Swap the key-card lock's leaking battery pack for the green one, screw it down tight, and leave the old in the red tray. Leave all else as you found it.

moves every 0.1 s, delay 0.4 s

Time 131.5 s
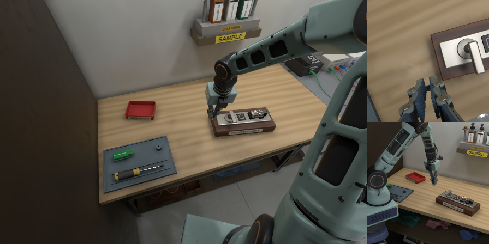C551 R526644377497598521599500517009e562519306 E512551

R448504484500489501500
R450505485500490500500
R452511485500490500500
R454518486500490501500e477513518
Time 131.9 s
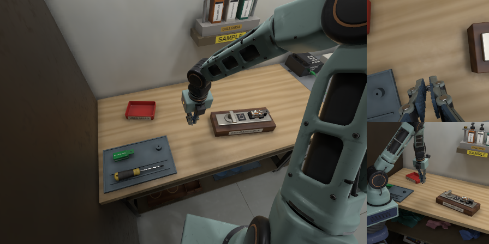C551 R503646370493598520594500533009e554519309 E512551

R460526488500491501500e477517520
R467530490500493501500e475519519
R476530492500495500500
R486526495500497500500
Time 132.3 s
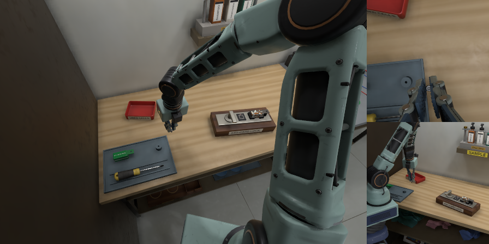C551 R485649364491598519589500546010e545521313 E512551

R494518498
R499511499
hold
hold
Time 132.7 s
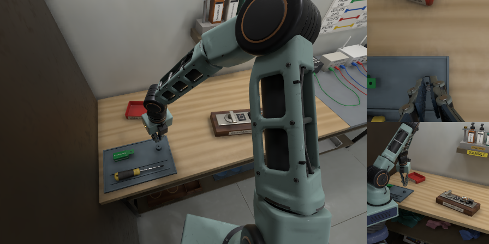C551 R472663360489598517584500554010e533530322 E512551

hold
hold
R500502500
R500504500
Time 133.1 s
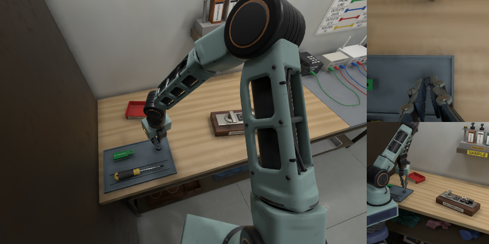C551 R471666360489598517584500554009e531532323 E512551

R500504500
R500503500
R500504500
R500505500
R500504501
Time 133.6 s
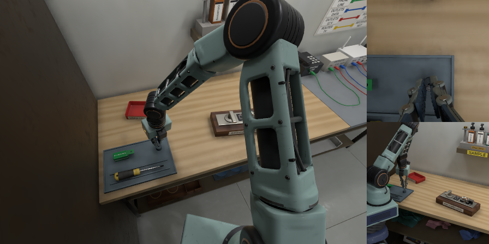C551 R471667360489598517584500554009e530532323 E512551

R500503500
R500504499
R500505499
R500505500
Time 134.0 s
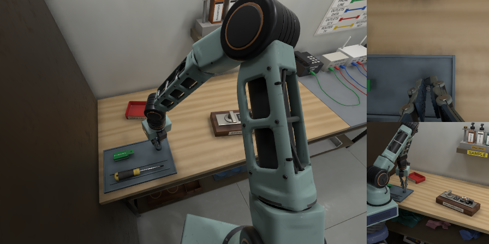C551 R471669360489598517584500554009e529533324 E512551

R500504500
hold
hold
R501500501500500500512
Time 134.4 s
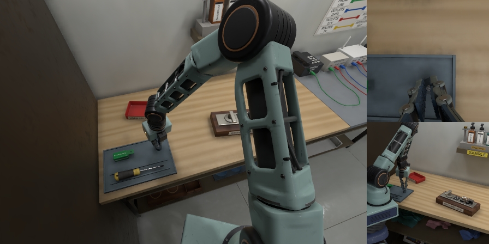C551 R471671360489598517584500554009e528534324 E512551

R500499501
hold
R500500500
hold
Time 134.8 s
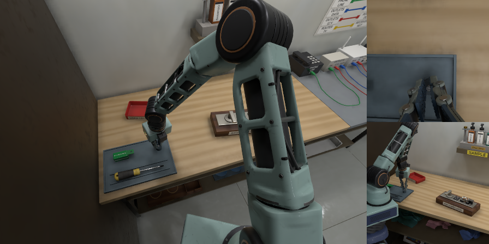C551 R471671360489598517584500554010e528534324 E512551

hold
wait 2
R500497500
R501492500500500500503
R503485501500501500500
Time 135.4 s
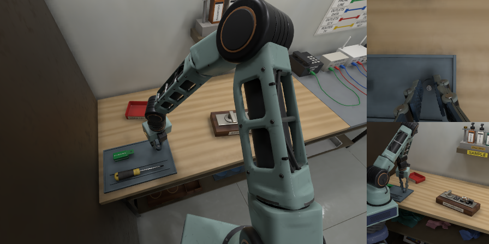C551 R471671360489598517584500554022e528534324 E512551

R506478502500503500510
R513472505501506500500
R522468508502510499518e518479482
R532466511502516499500
R539469513502520499516
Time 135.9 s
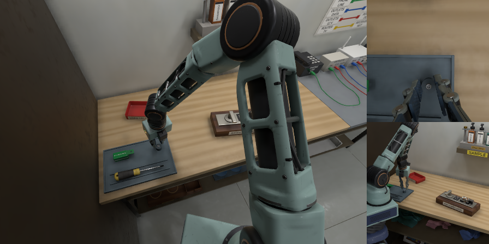C551 R472666360489598517585500553026e531530322 E512551

R546475515502522498500
R549482516502523498500
R553490518503526498500
R555496518503527498500
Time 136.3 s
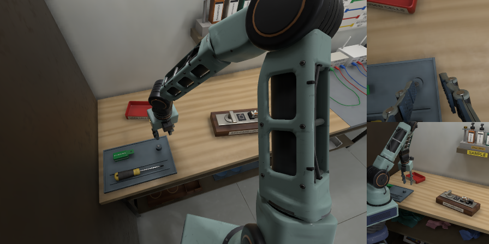C551 R483652364493597522593498536050e539520312 E512551

R557498519503528498500e506498497
R556499519503527498500e506501500
R556499518504527498500e505502502
R556499518504527497500
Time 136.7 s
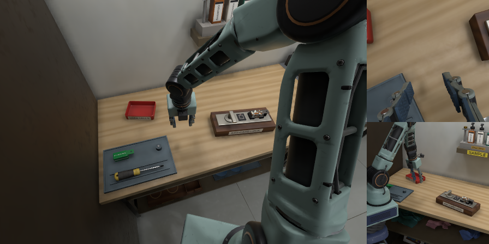C551 R505646371505596527600495500056e542515306 E512551

R557498518503528497500
R556499518503528498500
R557499518504528498500
R556500518504527498500
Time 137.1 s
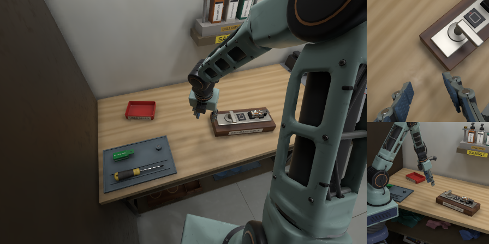C551 R530645380518595527591494459056e545516307 E512551

R556501518504527497500
R557502518503527497500e512519518
R553505517503525498500e514521519
R549508515504524498500e513523519
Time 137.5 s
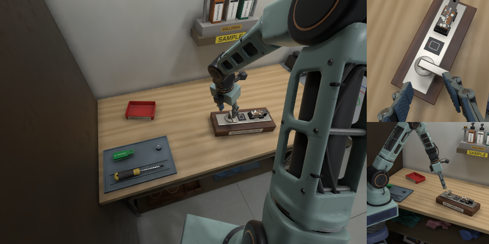C551 R554645388530593520566495425056e548520312 E512551

R539510512503519498500e509521517
R527511508502513499500
R514510505502507499500
R505508502
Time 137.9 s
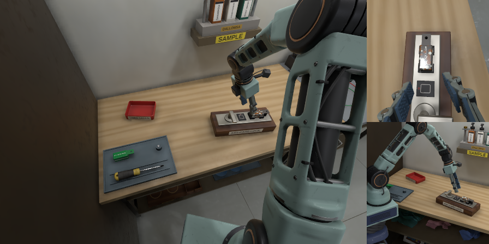C551 R578646396539591510531498405056e554530320 E512551

R501504501
hold
hold
hold
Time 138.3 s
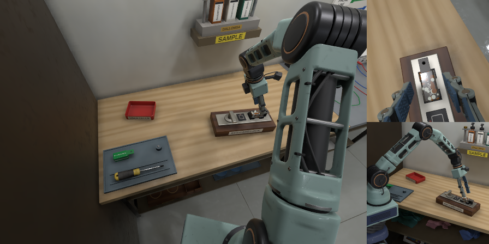C551 R588651399542591505513500401056e555536325 E512551

R500505500
R500511500500500500496
R500518501
R500521501500500500496
R501518500
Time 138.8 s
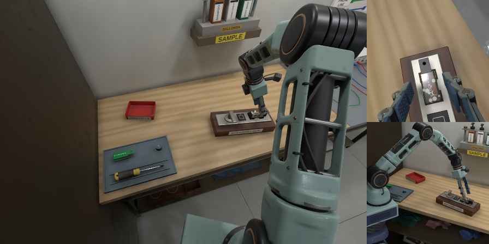C551 R588651399542591506514500401056e555536325 E512551

R501512500
R500505500
hold
hold
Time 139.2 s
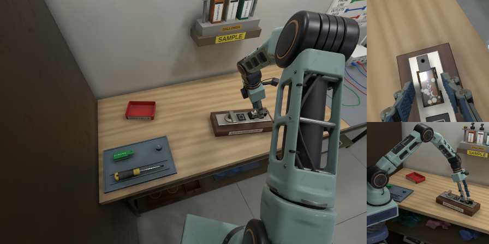C551 R589659399542591506514500401050e555540328 E512551

R500500500500500500460
R500500500500500500460
R500500500500500500460
hold
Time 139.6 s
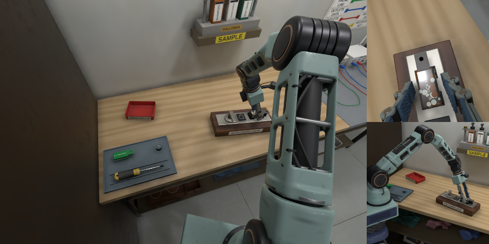C551 R589661399542591506514500401050e555541329 E512551

hold
R500500500500501500460
R500500500500501500467
hold
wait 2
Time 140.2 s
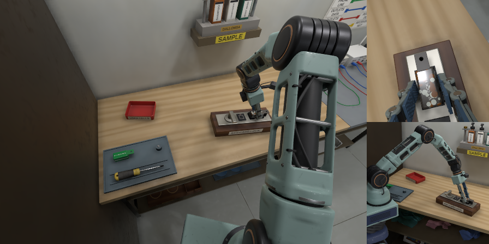C551 R589661399542591506514500401032e555541329 E512551

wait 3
R500498500
R500494500
R500487500
R498481500500498500500
R489476502500494500500
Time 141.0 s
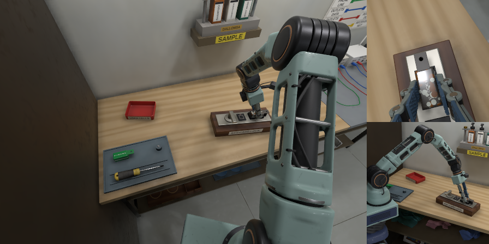C551 R589661399542591506513500401031e555541329 E512551

R478474503500490500500
R462474505500483500500e491479485
R451477506499478500500e489479484
R446482506499475499500e486482487
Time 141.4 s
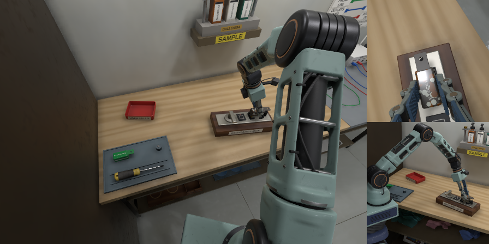C551 R588655399542591507515500401031e555538327 E512551

R444489507500474500500e487486489
R443496507500474501500e488491492
R444500506500474500500e489495496
R444503506500474500500
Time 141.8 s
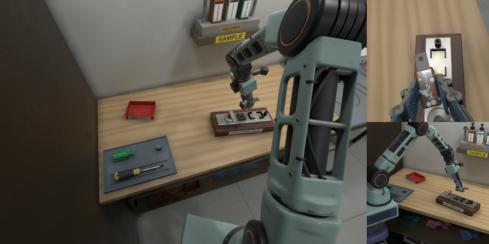C551 R570645401539590518542500409031e551529320 E512551

R444504507500474501500
R445504507500474501500
R445504506500474500500
R444504506500474500500
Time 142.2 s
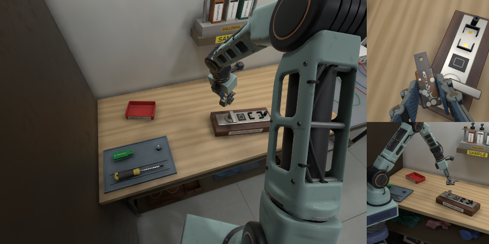C551 R543643404528590533577500436031e544525317 E512551

R443505506500474501500e498509508
R444505506500474501500e500512510
R445504506500474501500e500513512
R444504507501474501500e500516514
